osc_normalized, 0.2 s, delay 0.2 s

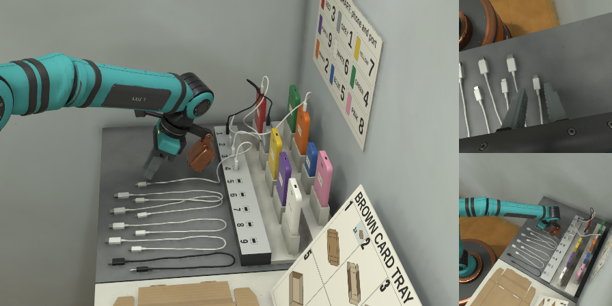R 680 125 49, -37 26 -89, 57 82 0, 27. Base. Camera -72 -940 976, 57 60 -56, 74 -67 3

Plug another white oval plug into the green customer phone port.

[-0.016, 0.012, -0.060, 0.008, 0.005, -0.020, 0.55, 0.000, 0.000, 0.000]
